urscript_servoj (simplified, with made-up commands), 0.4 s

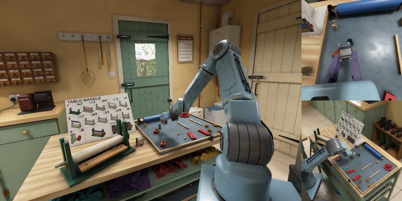R joints 86 43 44 127 17 -33 148, 433 -398 963, 67 -41 -62, -52 -85 0, 27. Torso joints 551. Base. Camera 144 460 1291, 41 -89 -21, -91 -41 -6
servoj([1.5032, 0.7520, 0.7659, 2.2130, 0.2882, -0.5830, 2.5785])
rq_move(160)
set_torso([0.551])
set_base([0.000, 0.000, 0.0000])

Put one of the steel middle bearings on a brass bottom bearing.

servoj([1.3375, 0.5956, 0.7818, 2.2764, 0.4286, -0.5793, 2.6288])
rq_move(254)
set_torso([0.553])
set_base([0.000, 0.000, -0.0001])
